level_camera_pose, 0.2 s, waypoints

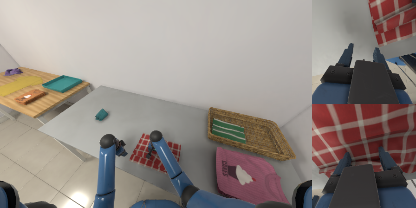R 0 783 332, 0 100 1, 94 0 -35, 80. L -230 724 323, 8 97 22, 64 12 -76, 58. Base. Head 0 42. Camera 1600, 0 67 74, 100 0 0
R500696333500600501594500465080 L442681331508597522564512424058 B500500500 E500500

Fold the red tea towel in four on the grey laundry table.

R500697333
